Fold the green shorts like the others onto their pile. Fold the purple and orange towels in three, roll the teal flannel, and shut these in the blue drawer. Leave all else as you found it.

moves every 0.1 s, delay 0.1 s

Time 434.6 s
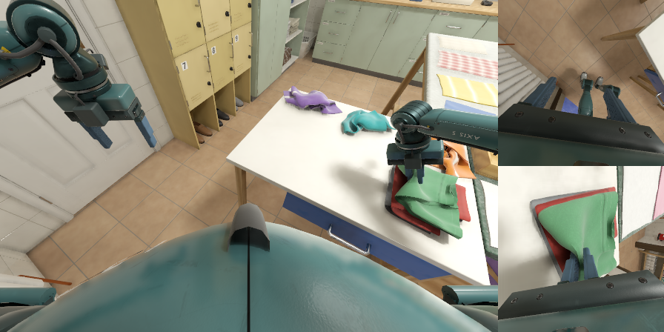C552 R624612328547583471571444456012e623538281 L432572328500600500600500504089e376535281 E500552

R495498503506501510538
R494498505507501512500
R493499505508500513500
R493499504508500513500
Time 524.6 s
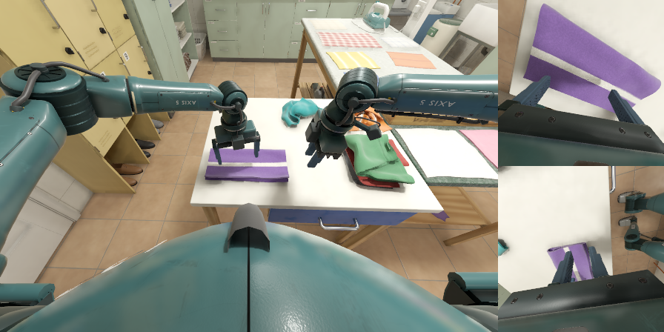C552 R542596336490599510497510401031e611528295 L490612353502600500598498521110e427537316 E500552

L515507505501514501500
L511505505500511501500
L508503504500508501500
hold
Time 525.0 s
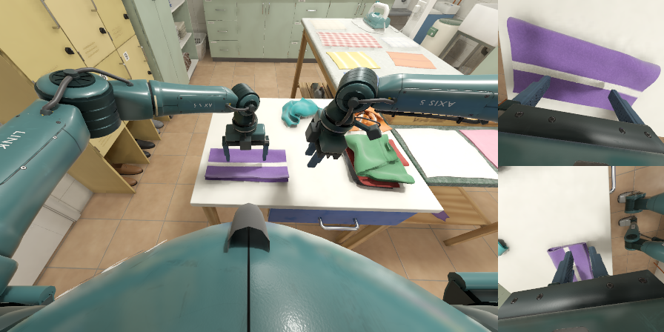C552 R542596336490599510497510401031e611528295 L496615355501600500600499500110e435539317 E500552

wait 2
L500500500
hold
L500502500
L500505500
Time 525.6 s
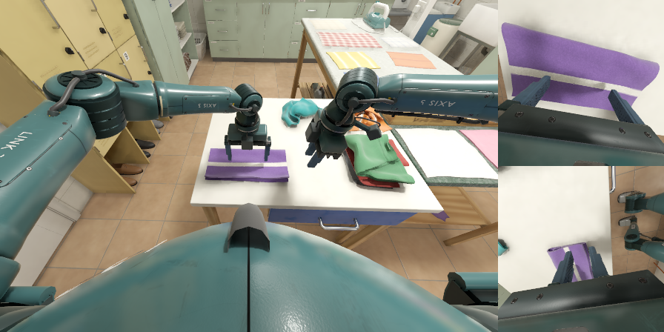C552 R542596336490599510497510401031e611528295 L497615355500600500600500497110e436540317 E500552

L500506500
L500506500
L500506500
L500506500
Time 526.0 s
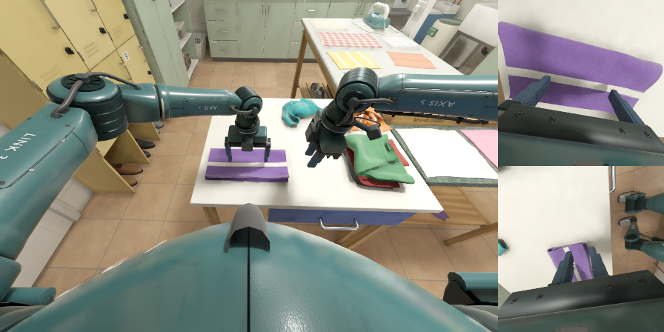C552 R542596336490599510497510401031e611528295 L497617355500600500600500497110e436541317 E500552

L501505500
L501505500
L500506500
L500506500
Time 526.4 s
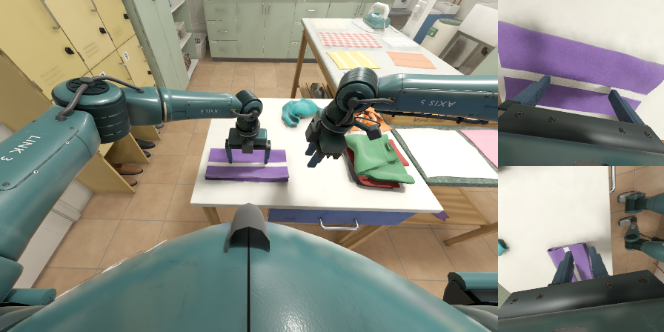C552 R542596336490599510497510401031e611528295 L498620355500600500600500497110e437542317 E500552

L500506500
L500505500
L500505500
L500506500
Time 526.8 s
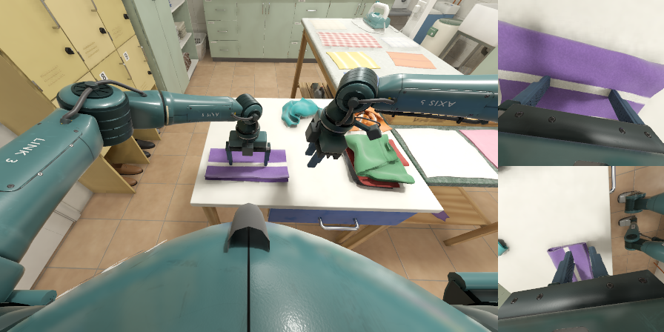C552 R542596336490599510497510401031e611528295 L498622355500600500600500497110e438543317 E500552

L500506500
L500500500
hold
hold
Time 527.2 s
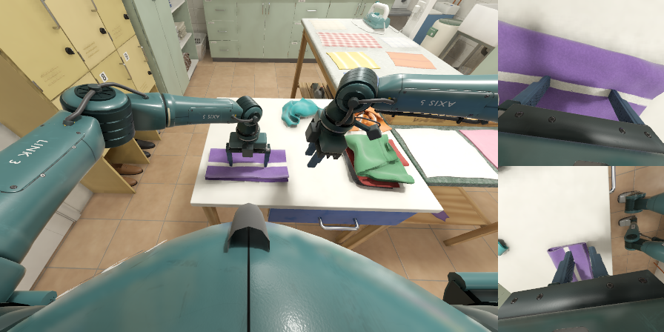C552 R542596336490599510497510401031e611528295 L498623355500600500600500497110e438544317 E500552

hold
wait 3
L500501501500498500500
L500501501500496500500
L500501501500493500500
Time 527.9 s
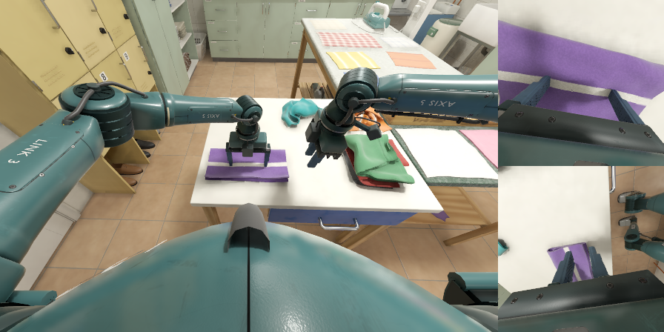C552 R542596336490599510497510401031e611528295 L498623355500600500600500498110e438544317 E500552

L499501501500491500500
L499501501500489500500
L498501501500487500500
L498501501500486500500
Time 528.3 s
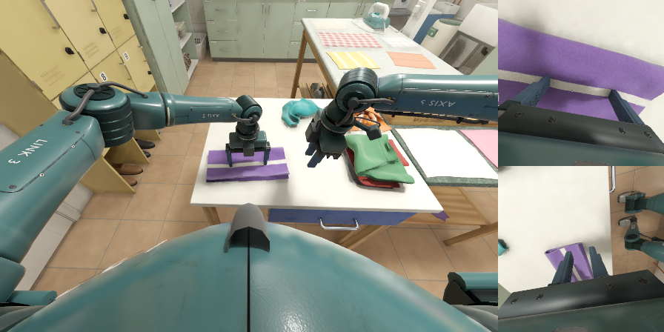C552 R542596336490599510497510401031e611528295 L498623356500600500600500510110e438544317 E500552

L497502501500487500500
L497501501500487500500
L496501502500487500500
L496501502500486500500
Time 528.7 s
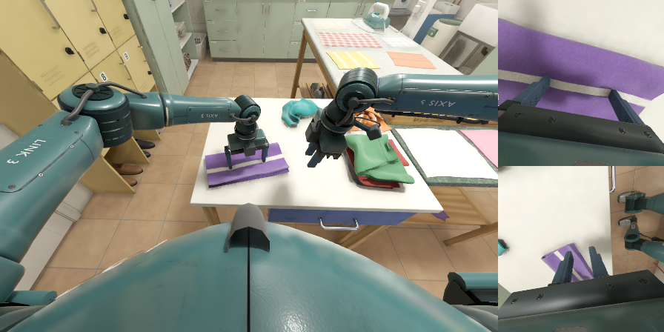C552 R542596336490599510497510401031e611528295 L497623356500600500596500528110e437544317 E500552

L496502501500486500500
L496502501500487500500
L496501501500487500500
L496501502500486500500
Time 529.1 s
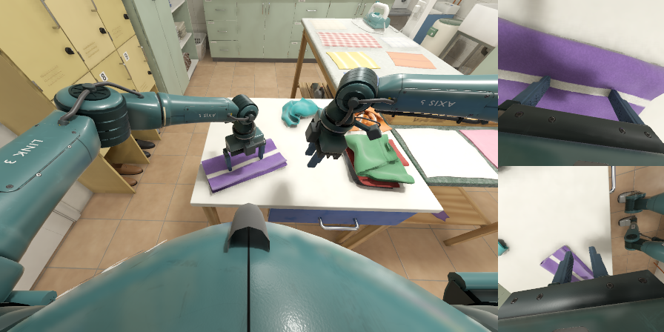C552 R542596336490599510497510401031e611528295 L495623357500600500589500546110e436544317 E500552

L495502502500486500500
L495502502500487500500
L495502501500487500500
L495501501500486500500
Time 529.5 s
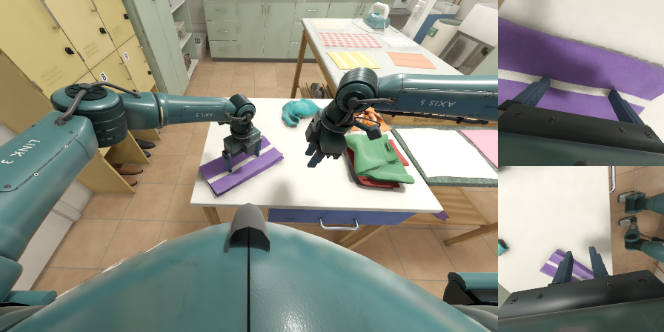C552 R542596336490599510497510401031e611528295 L493623358500600500578500562110e435544317 E500552

L494502502500486500500
L494502502500487500500
L493502502500487500500
L492501502500486500500
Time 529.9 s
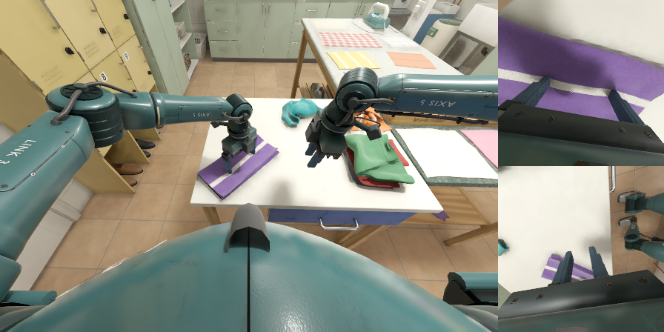C552 R542596336490599510497510401031e611528295 L491623358500600501565499576110e433544317 E500552

L492501502500486500500
L492502501500486501500
L491502501500487501500
L490501502500487500500
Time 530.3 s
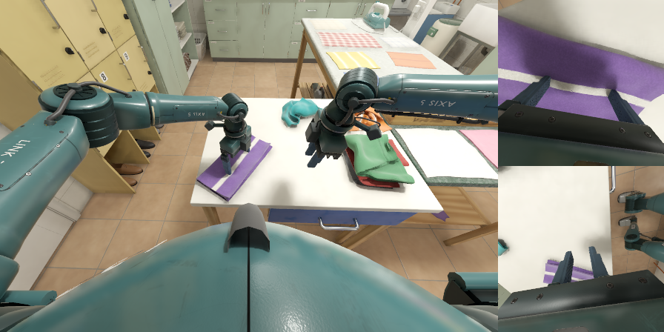C552 R542596336490599510497510401031e611528295 L488623359500600501549499587110e431544317 E500552

L489501502500487500500
L489501502500486500500
L489501502500486500500
L488501503500487500500
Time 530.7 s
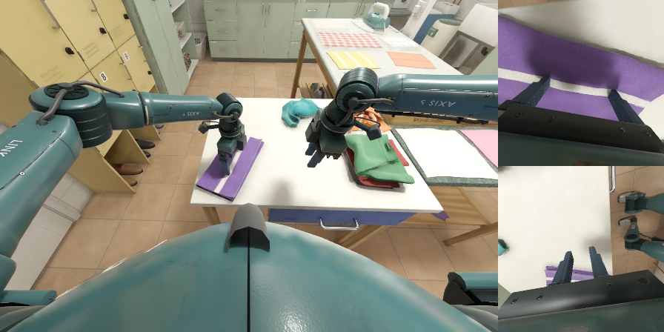C552 R542596336489599510497510401031e611528295 L485623359500600501532499595110e428543316 E500552

L488501503499487501500
L489501502499488501500
L490502502500489500500
L491501502501491500500
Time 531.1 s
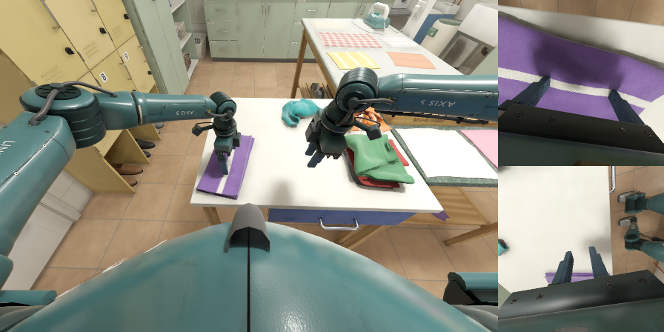C552 R542596336489599510497510401031e611528295 L480623360500600500514500599110e425543316 E500552

L493501501500493500500
L495501501500496501500
hold
hold
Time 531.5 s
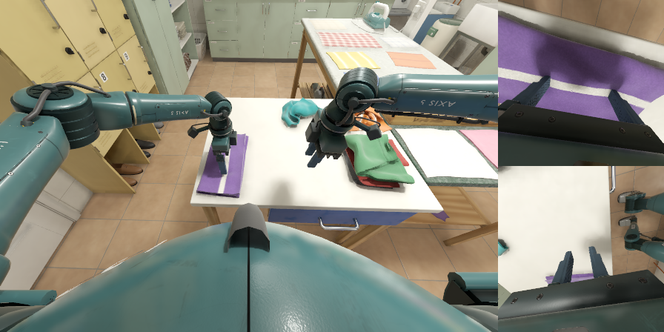C552 R542596336489599510497510401031e611528295 L478623361500600500504500600110e423543315 E500552

hold
R504495499 L499494500500500500460
R509490497 L498485499500500500490
R513484494 L497475498500500500490
R514482492500500499500 L496469496499500500460
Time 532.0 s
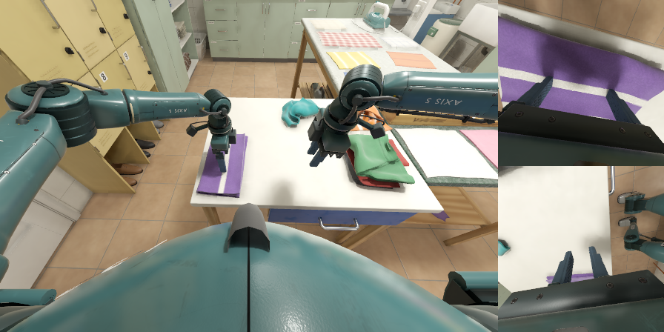C552 R544594335490599510497510401031e613527293 L477620360500600500503500600100e422542315 E500552

R510480493 L494465495499500496460
R504480494501500500500 L492465493499500492460
R500481494502500500500 L488466491500500490463
R499482494502500499500 L486466489500500489500
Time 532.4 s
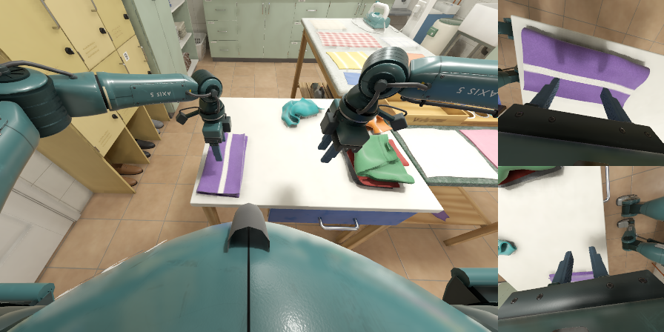C552 R548586332490599511497511401031e616524288 L475607358506600500503500600073e414535313 E500552

R498482495502500500500 L483468487499500489500
R497483495502500500500 L479469485499500489500
R496485496502500500500 L475471483499500489500
R494486496502500500500 L472471481499501488500
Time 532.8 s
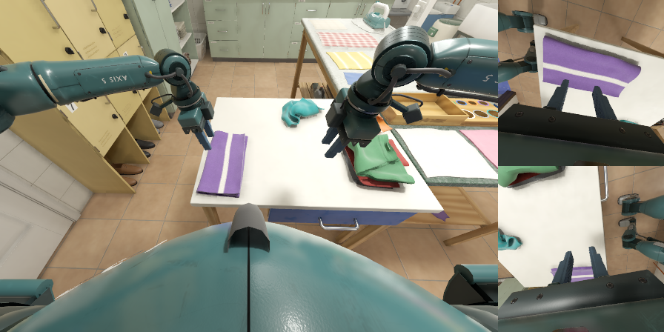C552 R547578330490598514496514401031e617522287 L468593353521598499503500600045e399531305 E500552

R493487496502500500500 L468474480499501488500
R491489497502500499500 L466476478499500489500
R490491498502500499500 L466480478499500490500e468498462
R489494498502500500500 L467483479499500491500
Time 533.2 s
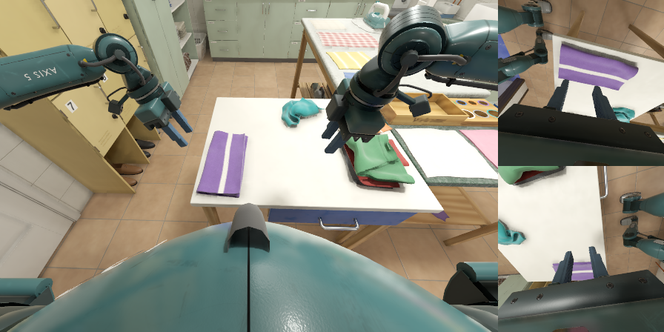C552 R544573329491598518497517402031e616519287 L455582345537593499503500600045e383531291 E500552

R491496499 L473488483499500493500
R493498500501500500500 L480493487499500495500
R496499501 L489497494500500497500
L496499498
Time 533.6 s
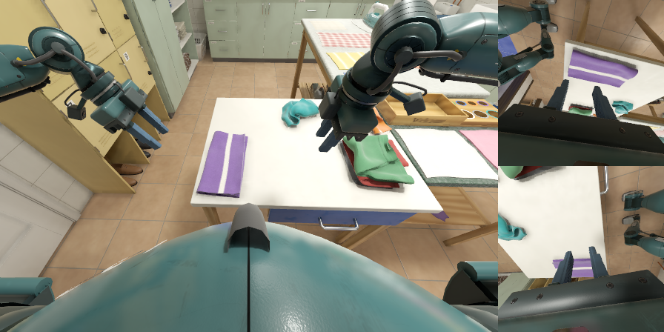C552 R540571328491598520497519402031e614518290 L444577337547588499503500600045e374532278 E500552

hold
hold
B501499500
B504494499
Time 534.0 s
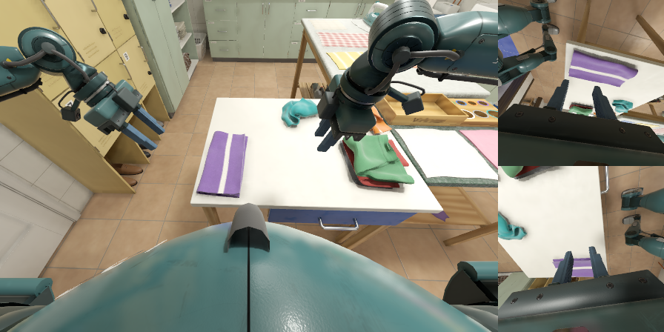C552 R540571328491598520497520402031e614518290 L443576337548588499503500600045e373532276 E500552

B509488499
B515481498
B519476497
B523471496
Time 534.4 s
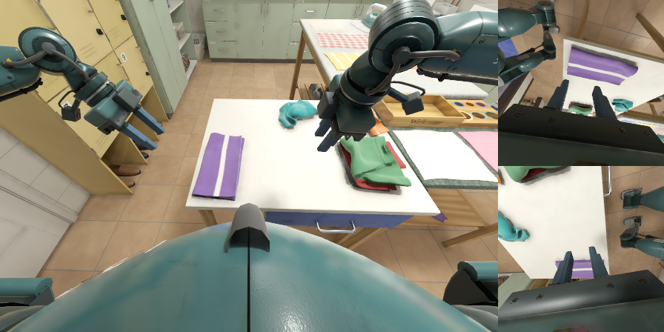C552 R540571329491598520497520402031e614518290 L443576337548588499503500600045e373532276 E500552

R501500500 B525467496
B527464496
B528464496
B529464496
